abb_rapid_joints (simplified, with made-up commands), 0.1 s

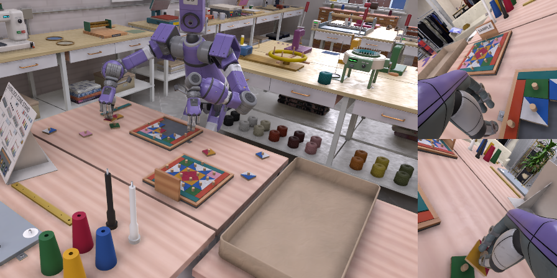R joints 81 42 -48 99 49 -73 24, 597 -167 69, 1 -1 -100, 95 32 0, 5, tips 15 37 125, 24 55 126, 6 57 125, -10 41 65. L joints 67 44 -41 125 23 -113 79, 487 224 70, 1 0 -100, -81 -58 -1, 23, tips 15 -28 124, 24 -65 126, 6 -66 125, -10 -40 66. Torso joints 404. Base. Camera 1781 924 777, -81 -37 -46, -45 89 7
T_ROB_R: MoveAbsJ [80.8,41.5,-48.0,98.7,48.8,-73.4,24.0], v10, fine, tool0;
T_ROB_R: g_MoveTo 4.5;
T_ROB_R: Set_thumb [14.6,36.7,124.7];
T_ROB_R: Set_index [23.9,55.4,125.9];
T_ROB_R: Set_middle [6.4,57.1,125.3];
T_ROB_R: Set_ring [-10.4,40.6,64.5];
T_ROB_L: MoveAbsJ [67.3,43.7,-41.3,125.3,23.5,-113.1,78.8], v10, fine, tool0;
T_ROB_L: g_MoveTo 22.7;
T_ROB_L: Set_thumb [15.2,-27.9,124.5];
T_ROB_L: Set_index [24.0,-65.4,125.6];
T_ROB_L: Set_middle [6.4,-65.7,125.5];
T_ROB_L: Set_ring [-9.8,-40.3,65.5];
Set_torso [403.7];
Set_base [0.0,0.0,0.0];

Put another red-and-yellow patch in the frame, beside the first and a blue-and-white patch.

T_ROB_R: MoveAbsJ [81.0,40.7,-48.7,100.9,53.8,-72.4,17.3], v200, fine, tool0;
T_ROB_R: g_MoveTo 0.0;
T_ROB_R: Set_thumb [14.9,39.3,124.1];
T_ROB_R: Set_index [23.4,53.5,125.3];
T_ROB_R: Set_middle [6.4,56.8,125.0];
T_ROB_R: Set_ring [-10.4,40.6,64.4];
T_ROB_L: MoveAbsJ [63.7,50.3,-36.2,125.9,26.3,-110.6,79.7], v300, fine, tool0;
T_ROB_L: g_MoveTo 23.1;
T_ROB_L: Set_thumb [15.4,-27.8,124.5];
T_ROB_L: Set_index [24.0,-65.5,125.6];
T_ROB_L: Set_middle [6.4,-66.6,125.5];
T_ROB_L: Set_ring [-9.8,-40.3,65.6];
Set_torso [402.6];
